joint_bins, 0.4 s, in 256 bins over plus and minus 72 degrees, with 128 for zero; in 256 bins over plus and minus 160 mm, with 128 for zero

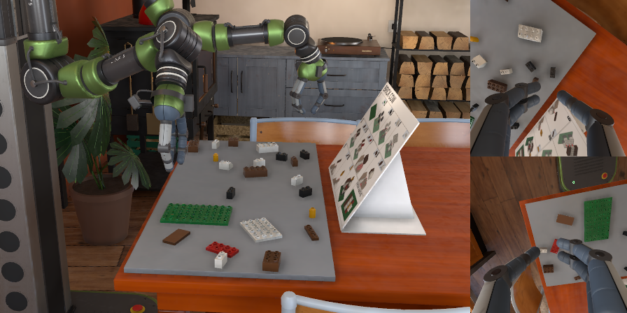R joints 20 -5 119 -39 -99 -116, 388 -403 219, 0 0 -100, 9 100 0, 26, tips 0 -22 146, 12 21 147, -12 21 147. L joints -1 28 67 -17 -66 -149, 678 229 168, -10 -5 -99, 89 45 -11, 25, tips 0 22 146, 12 -21 146, -12 -21 146. Torso joints 724. Base. Camera 604 -1505 610, -8 94 -33, 100 8 0

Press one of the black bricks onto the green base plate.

128 128 128 128 128 128 54 128 128 128 128 128 128 128 128 128 128 128 128 128 128 128 53 128 128 128 128 128 128 128 128 128 99 128 128 128
